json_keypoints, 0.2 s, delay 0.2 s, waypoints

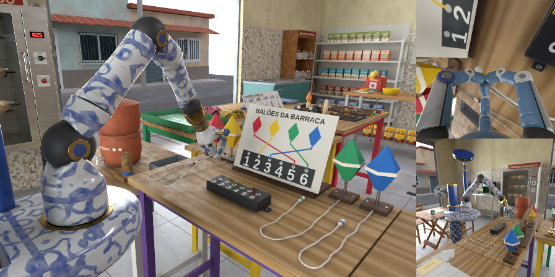R 650 82 895, 53 -8 -85, -81 25 -53, 5, tips 0 -10 131, 8 4 133, -10 4 133. Base. Camera -176 -659 1278, 69 67 -27, 70 -72 1
{"arm": {"points": [587.1, 90.8, 996.3, 660.2, 78.5, 901.1, 640.3, 84.7, 888.2], "thumb": [0.0, -10.4, 131.3], "index": [8.4, 4.2, 133.0], "middle": [-10.1, 4.4, 132.9]}, "base": [0.0, 0.0, 0.000]}

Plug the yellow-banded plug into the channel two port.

{"arm": {"points": [600.0, 78.2, 1044.6, 641.7, 52.9, 934.4, 630.4, 68.3, 928.4], "thumb": [0.0, -8.4, 130.2], "index": [1.9, 1.3, 128.9], "middle": [-3.6, 1.9, 128.9]}, "base": [-0.2, 0.1, 0.000]}
